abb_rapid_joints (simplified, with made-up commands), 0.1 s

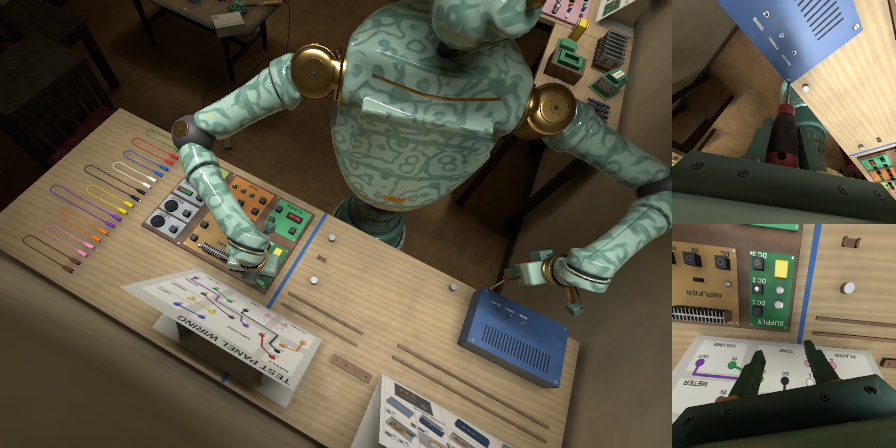R joints 39 59 -53 111 95 -105 77, 391 -318 131, 0 0 -100, 1 100 0, 54. L joints 61 74 -67 124 133 -116 -74, 303 320 239, -28 -10 -95, 33 -95 0, 33. Torso joints 396. Base. Camera 660 -163 1034, -45 2 -89, -14 98 10
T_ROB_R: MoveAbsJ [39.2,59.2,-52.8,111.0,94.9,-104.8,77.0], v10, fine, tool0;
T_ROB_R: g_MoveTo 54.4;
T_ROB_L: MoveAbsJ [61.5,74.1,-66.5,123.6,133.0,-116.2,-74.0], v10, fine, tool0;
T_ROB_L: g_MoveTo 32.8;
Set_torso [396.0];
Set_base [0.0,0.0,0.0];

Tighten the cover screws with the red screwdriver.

T_ROB_L: MoveAbsJ [63.4,77.2,-65.5,123.8,135.7,-113.9,-66.5], v150, fine, tool0;
T_ROB_L: g_MoveTo 22.8;
Set_base [0.0,0.1,0.0];
